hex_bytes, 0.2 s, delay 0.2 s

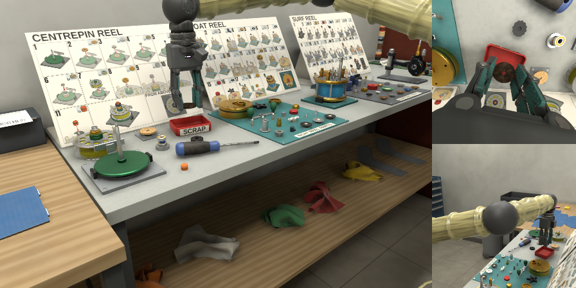R -82 230 836, 1 100 0, -92 1 -39, 40. Base. Camera 313, -1 39 92, 100 3 0

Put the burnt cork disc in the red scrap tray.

7FC7FF838800800800B9F800800800
